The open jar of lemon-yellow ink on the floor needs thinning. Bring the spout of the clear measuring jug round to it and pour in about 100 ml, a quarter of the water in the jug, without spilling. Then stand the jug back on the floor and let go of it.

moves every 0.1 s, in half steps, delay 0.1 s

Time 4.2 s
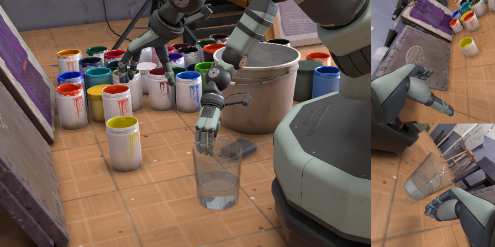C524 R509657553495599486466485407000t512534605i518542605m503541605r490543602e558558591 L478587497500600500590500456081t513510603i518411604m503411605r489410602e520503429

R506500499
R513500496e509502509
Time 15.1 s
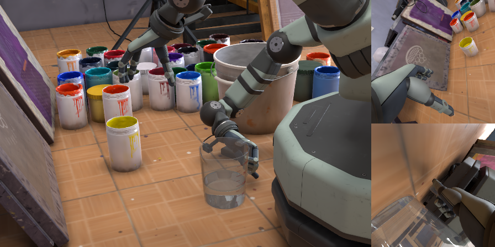C524 R529663532485538409598519492000t554580566i519542558m504542557r490540555e560595575 L478587497500600500590500456081t513510603i518411604m503411605r489410602e520504429

R498482500500498502500i500500499m500500499
R498468502497494506500
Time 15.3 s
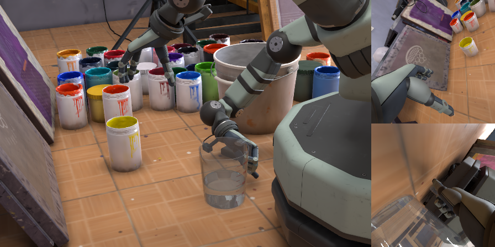C524 R529662532485538409598519492000t555580566i519541558m504542556r490540553e559594575 L478587497500600500590500456081t513510603i518411604m503411605r489410602e520504429

R500456502495492507500m500500499r500500499
R500458502495492505500i500500498
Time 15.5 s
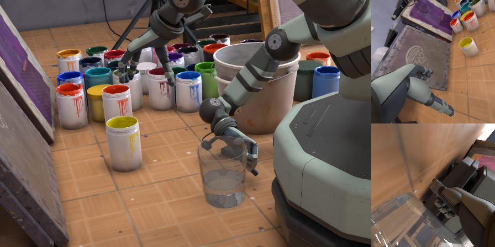C524 R528660532486537408598520493000t554581565i519541558m504542556r490540553e558592575 L478587497500600500590500456081t513510603i518411604m503411605r489410602e520504429

R500466500495494505500
R500478500495496503500m500500498
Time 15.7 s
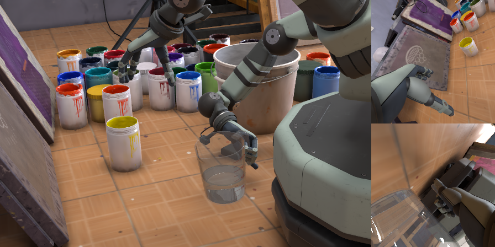C524 R528655532488535407597522496000t553582564i519541558m504541557r490539553e557589576 L478587497500600500590500456081t513510603i518411604m503411605r489410602e520504429

Ri500500497m500501496r500500497
hold
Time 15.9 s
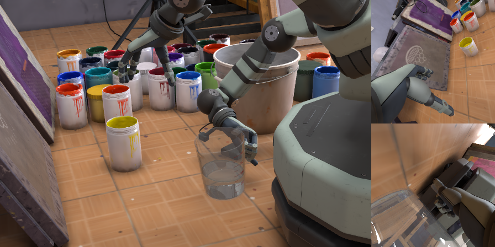C524 R528653532489534407597523497000t553582564i519541558m504541556r490539553e557587577 L478587497500600500590500456081t513510603i518411604m503411605r489410602e520504429

R502498500
R502496500i500500497m500501497r500500498
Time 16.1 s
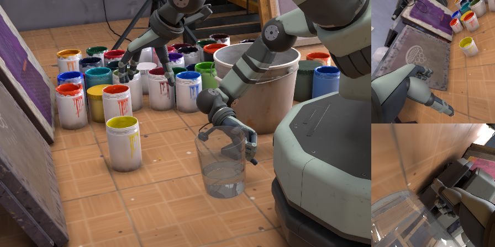C524 R528653532489534406597522497000t553582564i519541557m504540555r490538552e557588577 L478587497500600500590500456081t513510603i518411604m503411605r489410602e520504429

R498486500m500501497r500500498
R492474499499502504500
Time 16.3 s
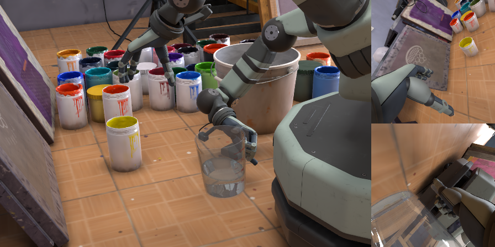C524 R529653532489534406597522497000t554582564i519540557m504540555r490538551e557587577 L478587497500600500590500456081t513510603i518411604m503411605r489410602e520504429

R484466496499510504500m500501497r500501498
R481464491498518502500m500501497r500501498e484456502
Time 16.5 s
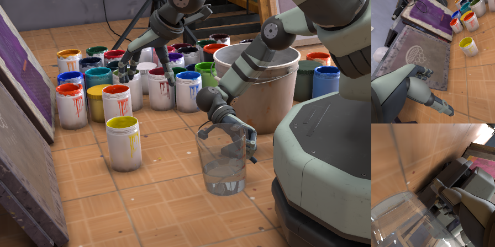C524 R528651532489534406597523496000t554582564i519540557m504540554r490538551e556586577 L478587497500600500590500456081t513510603i518411604m503411605r489410602e520504429

R480466485498528500500e474438496
R480472485498534502500i500500497m500501497r500501498e475428494
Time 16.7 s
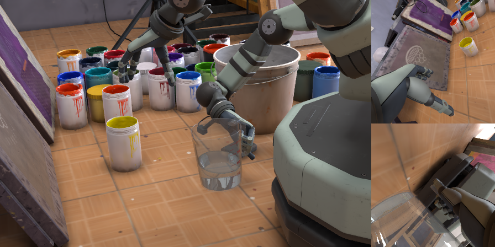C524 R525647531483533407597523490000t554582564i519540556m504540554r490538550e554581577 L478587497500600500590500456081t513510603i518411604m503411605r489410602e520504429

R480476487500536502500m500501497e478430495
R477480489500536502500r499501498
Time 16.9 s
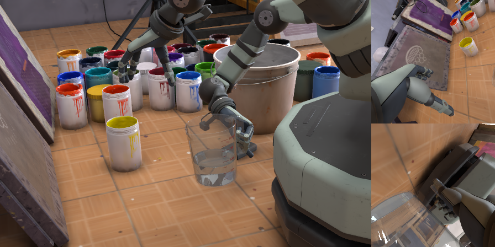C524 R523644529472533410595522478000t554581565i519540556m504539554r490538550e551573576 L478587497500600500590500456081t513510603i518411604m503411605r489410602e520503429

R473480488500538500500m500501497r499501498
R471480488502538498500m500501497
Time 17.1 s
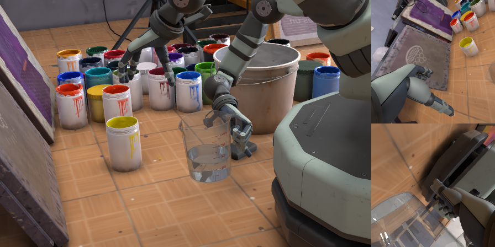C524 R520643528460533414591522466000t554581565i519540556m504539553r490538549e549567576 L478587497500600500590500456081t513510603i518411604m503411605r489410602e520503429

R471478490503536496500i500500497r500501498
R469478490503536494500m500501497r500501498
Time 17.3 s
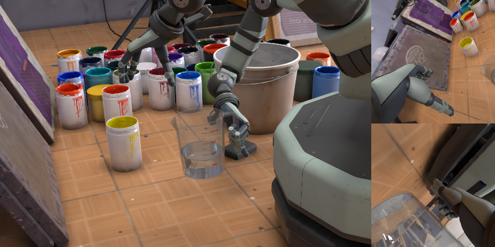C524 R517641527449534421586521454000t554581565i519540556m504539553r489538548e548562575 L478587497500600500590500456081t513510603i518411604m503411605r489410602e520503429

R467478491503534490500r500501498
R467478493504532486500m500501497r500501498
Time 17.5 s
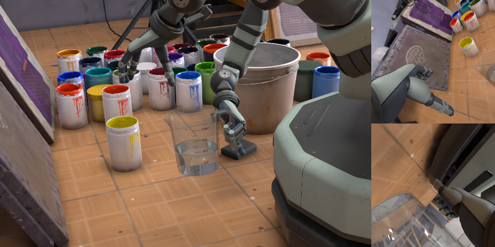C524 R513639526440536429580520443000t554581565i519539555m505539552r490537548e548558575 L478587497500600500590500456081t513510603i518411604m503411605r489410602e520503429

R466478495502532484500m500501497r500501498
R464478495502532484500
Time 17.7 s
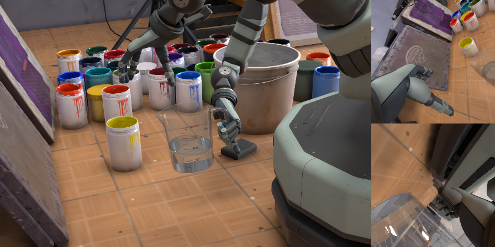C524 R509637526434541437574516434000t555581565i519539555m505539552r490537547e548555574 L478587497500600500590500456081t513510603i518411604m503411605r489410602e520503429

R464478497500532484500m500501497r500501498
R464478499500532484500
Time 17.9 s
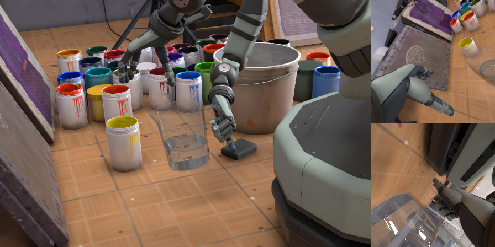C524 R505636526430545445566512426000t555581565i519539555m505538552r490537547e548551573 L478587497500600500590500456081t513510603i518411604m503411605r489410602e520503429

R463480503500532484500i500500497m500501497r500501498
R463482503498532484500
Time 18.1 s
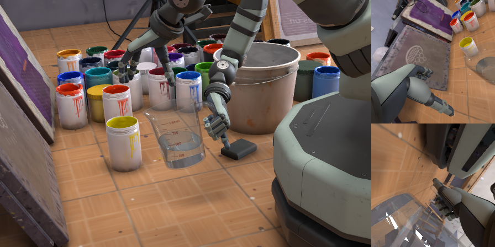C524 R501634526427550453558508419000t555581565i519539555m505538552r490537547e548549573 L478587497500600500590500456081t513510603i518411604m503411605r489410602e520503429

R463482505496532483500r500501498
R463482507496532483500m500501497
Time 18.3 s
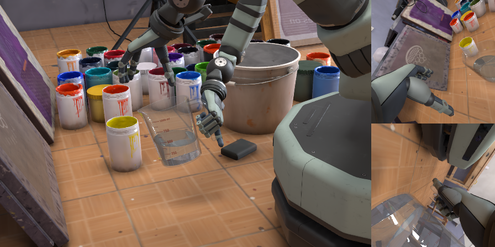C524 R497632526426555461548503412000t555581565i519539555m505538551r490537546e548547573 L478587497500600500590500456081t513510603i518411604m503411605r489410602e520503429

R462482511496532485500r500501498
R462482511494532485500
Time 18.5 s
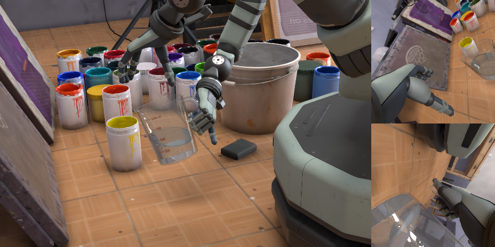C524 R493631527426559469538499407000t555581565i519539555m505538551r490537546e548545573 L478587497500600500590500456081t513510603i518411604m503411605r489410602e520503429

R462484513492532485500
R462482513492532485500m500501497r500501498
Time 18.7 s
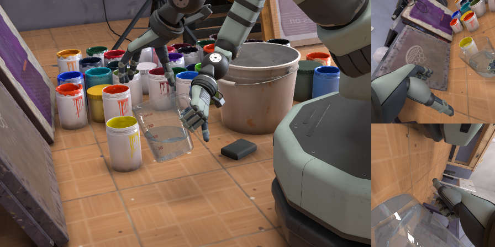C524 R489630528426563476526494404000t555581565i519539555m505538551r490537546e548544573 L478587497500600500590500456081t513510603i518411604m503411605r489410602e520503429

R464482515492532487500
R464482515492532487500
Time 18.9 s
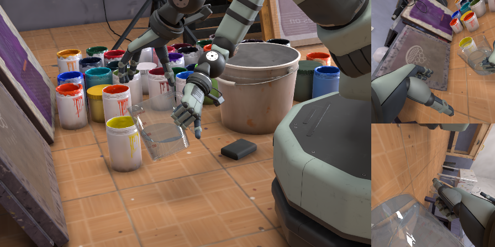C524 R485629530427566482514489402000t555581565i519539555m505538551r490537546e549543573 L478587497500600500590500456081t513510603i518411604m503411605r489410602e520503429

R466484515493530489500
R468486514493528493500r500501498
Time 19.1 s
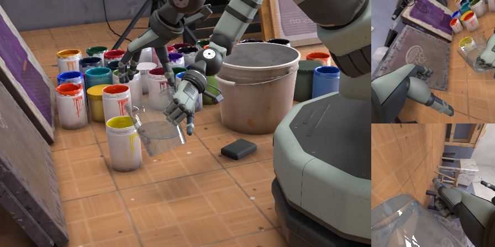C524 R481627532429570488502485401000t555581565i519539555m505538551r490536546e549542574 L478587497500600500590500456081t513510603i518411604m503411605r489410602e520503429

R470486514495524495500
R472486514497518495500
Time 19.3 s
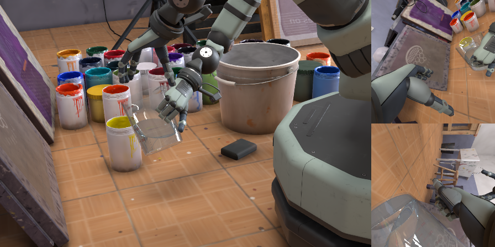C524 R477626533431572493492482402000t555581565i519539555m505538551r490536546e549542574 L478587497500600500590500456081t513510603i518411604m503411605r489410602e520503429

R478486511498512498500
R485488508502506500500
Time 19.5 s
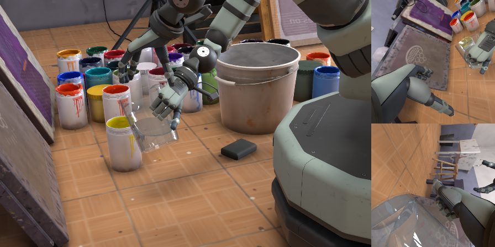C524 R474625535432573496484480403000t555581565i519539555m505538551r490536546e549542574 L478587497500600500590500456081t513510603i518411604m503411605r489410602e520503429

Rt499500502
hold
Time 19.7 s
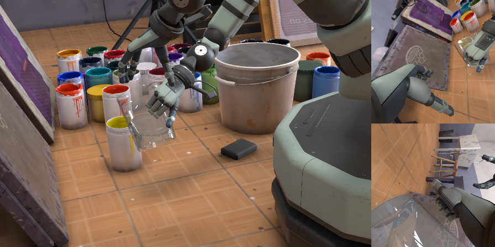C524 R473625536432573498481480404000t555581565i519539555m505538551r490536546e549542574 L478587497500600500590500456081t513510603i518411604m503411605r489410602e520503429

R502496500502500498500
hold
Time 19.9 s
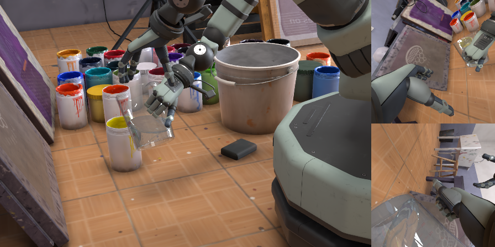C524 R472624536432573498482481404000t556580566i519539555m505538551r490536546e549541573 L478587497500600500590500456081t513510603i518411604m503411605r489410602e520503429

hold
hold
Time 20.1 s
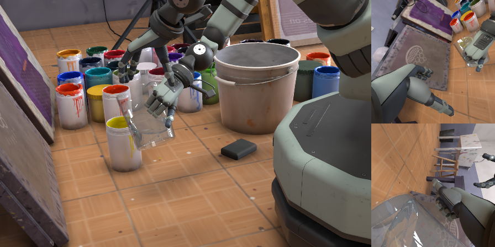C524 R472625536432574499481481404000t557580566i519539555m505538551r490536546e549541573 L478587497500600500590500456081t513510603i518411604m503411605r489410602e520503429

hold
hold
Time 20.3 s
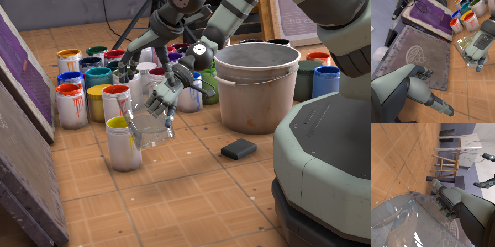C524 R472625536432574499481481404000t557580566i519539555m505538551r490536546e549541573 L478587497500600500590500456081t513510603i518411604m503411605r489410602e520503429

hold
R500494500500500500500
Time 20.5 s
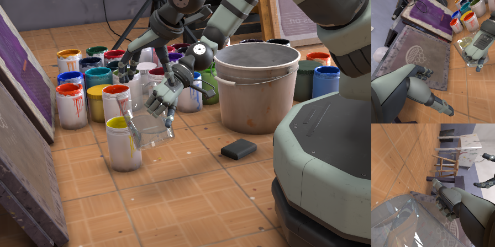C524 R472625536432574499481481404000t557580566i519539555m505538551r490536546e549541573 L478587497500600500590500456081t513510603i518411604m503411605r489410602e520503429

R500492502498500498500
R493498505493498493500
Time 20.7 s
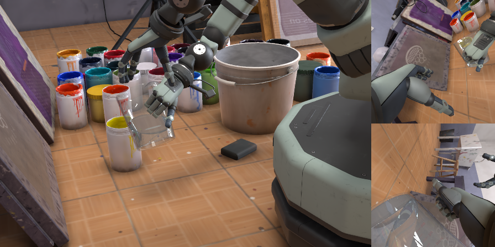C524 R472624536433574498481481404000t557580566i519539555m505538551r490536546e549541573 L478587497500600500590500456081t513510603i518411604m503411605r489410602e520503429

R488504511489498490500
R486512512487498490500
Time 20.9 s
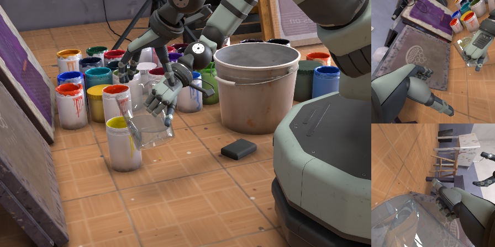C524 R472624536434575496481479404000t557580566i519539555m505538551r490536546e549542574 L478587497500600500590500456081t513510603i518411604m503411605r489410602e520503429

R486510514487498490500
R488502512487498490500
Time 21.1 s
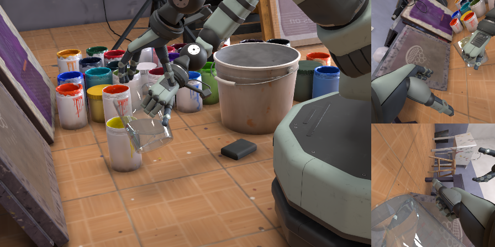C524 R470626537437577492481474405000t557580566i519539555m505538551r490536546e549547575 L478587497500600500590500456081t513510603i518411604m503411605r489410602e520503429

R492490511487498490500
R495480509487498490500
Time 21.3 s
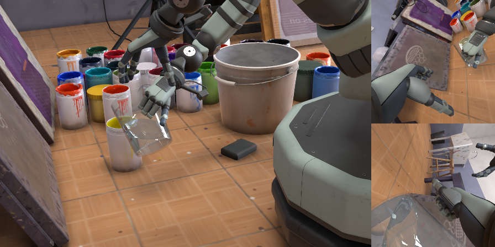C524 R469627539441579487481470406000t557580566i519539555m505538551r490536546e549551576 L478587497500600500590500456081t513510603i518411604m503411605r489410602e520503429

R499476510489498490500r500501498
R499478508491498493500
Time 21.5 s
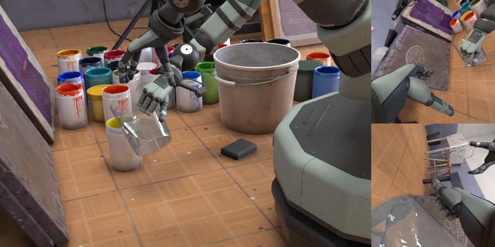C524 R468626540444581483480466408000t557580566i519539555m505538551r490536546e549553578 L478587497500600500590500456081t513510603i518411604m503411605r489410602e520503429

R499484504495498495500
hold
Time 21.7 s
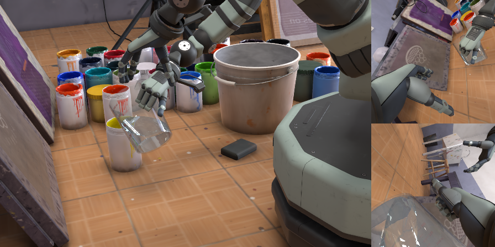C524 R468624540446582479480463409000t557580566i519539555m505538551r490536546e550553579 L478587497500600500590500456081t513510603i518411604m503411605r489410602e520503429

hold
hold
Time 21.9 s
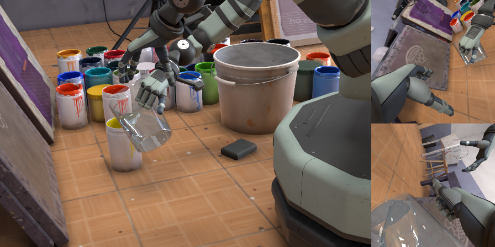C524 R468623540448582477480462410000t557580566i519539555m505538551r490536546e550554579 L478587497500600500590500456081t513510603i518411604m503411605r489410602e520503429

hold
hold
